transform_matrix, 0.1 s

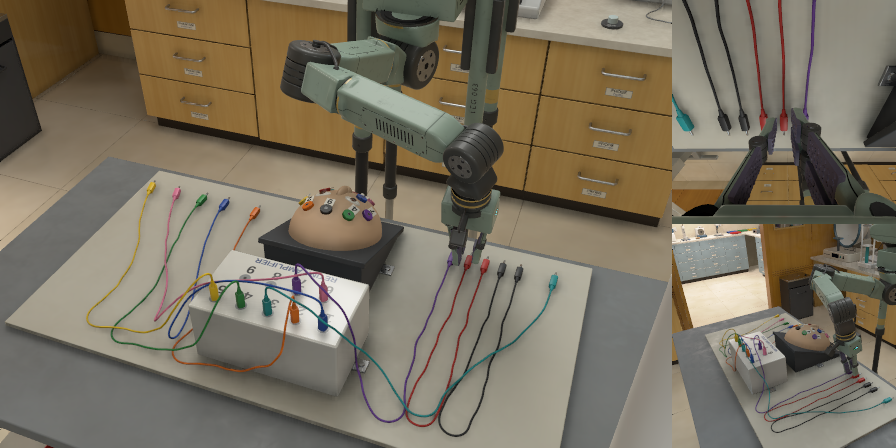R 656 252 56, -23 1 -97, -1 -100 0, 18. Base. Camera 1649 409 896, -73 -30 -62, -37 93 -2
matrix: 0.972 -0.014 -0.233 0.656 -0.013 -1.000 0.005 0.252 -0.233 -0.002 -0.973 0.056; gripper: 0.018
base: 0.000 0.000 0.000

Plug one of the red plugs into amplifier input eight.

matrix: 0.973 -0.013 -0.232 0.655 -0.012 -1.000 0.005 0.253 -0.232 -0.002 -0.973 0.054
